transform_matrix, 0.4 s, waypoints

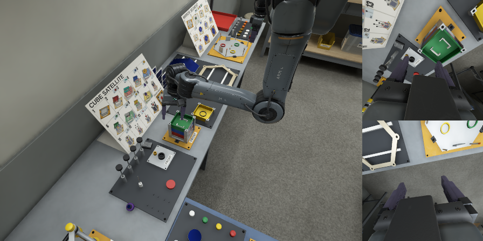R 171 -440 215, 0 0 -100, 0 -100 0, 94. L 346 310 159, 0 20 -98, -87 -48 -10, 70. Base. Camera 48 858 862, 28 -59 -76, -90 -43 0
right matrix: 1.000 0.001 0.001 0.171 0.001 -1.000 0.001 -0.440 0.001 -0.001 -1.000 0.215; gripper: 0.094
left matrix: 0.489 -0.872 0.004 0.346 -0.855 -0.478 0.203 0.310 -0.175 -0.103 -0.979 0.159; gripper: 0.070
base: 0.000 0.000 0.000

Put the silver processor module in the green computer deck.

right matrix: 1.000 0.001 0.001 0.170 0.001 -1.000 0.001 -0.440 0.001 -0.001 -1.000 0.215
left matrix: -0.223 -0.965 0.136 0.370 -0.925 0.253 0.283 0.341 -0.308 -0.063 -0.949 0.164; gripper: 0.056
